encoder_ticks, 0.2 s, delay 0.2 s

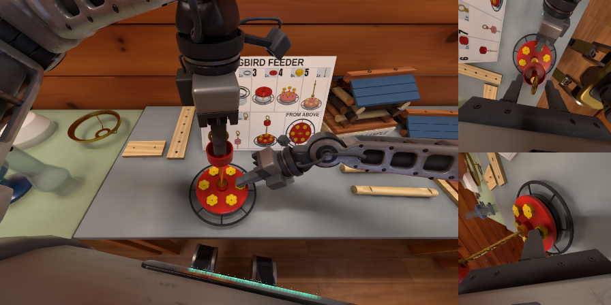R joints 79 44 -103 121 -79 32 -129, 312 13 73, -13 75 -65, 13 -64 -76, 0. L joints 100 28 -73 121 -71 103 -156, 301 64 247, 0 0 -100, -96 -29 0, 45. Torso joints 358. Base. Head 10 52. Camera 114 13 444, 61 10 -78, 17 -99 0
2946,2544,870,3422,1147,2412,579,0,3181,2361,1216,3428,1238,3222,273,45,358,0,0,2048,2158,2635

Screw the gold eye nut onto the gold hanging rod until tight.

2946,2540,863,3416,1139,2418,584,0,3239,2373,1159,3423,1265,3175,782,45,357,0,0,2048,2157,2634
